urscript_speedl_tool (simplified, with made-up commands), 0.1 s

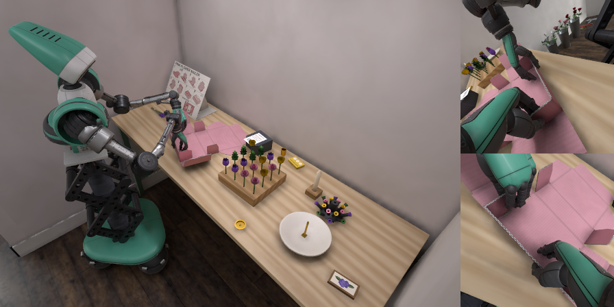R -333 976 1225, -50 83 -22, 67 54 51, 35, tips 22 56 117, 21 104 125, 3 109 124, -12 107 122, -28 104 102. L -338 983 1408, -8 100 -3, -39 -1 92, 0, tips 16 -39 124, 21 -52 125, 5 -52 126, -12 -49 122, -28 -49 110. Base. Camera 1026, 0 64 77, 100 1 0

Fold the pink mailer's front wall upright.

right: speedl(in_tool([0.000, 0.000, 0.000, 0.00, 0.00, 0.00]), a=5)
right: rq_move(201)
right: set_thumb([0.000, 0.000, 0.000])
right: set_index([0.000, 0.000, 0.000])
right: set_middle([0.000, 0.000, 0.000])
right: set_ring([0.000, 0.000, 0.000])
right: set_little([0.000, 0.000, 0.000])
left: speedl(in_tool([0.004, 0.002, -0.006, 0.00, 0.00, 0.00]), a=5)
left: rq_move(255)
left: set_thumb([0.003, 0.061, 0.025])
left: set_index([0.006, -0.035, 0.016])
left: set_middle([0.003, -0.016, 0.007])
left: set_ring([-0.004, -0.017, 0.006])
left: set_little([0.000, 0.000, 0.000])
set_base([0.000, 0.000, 0.00])
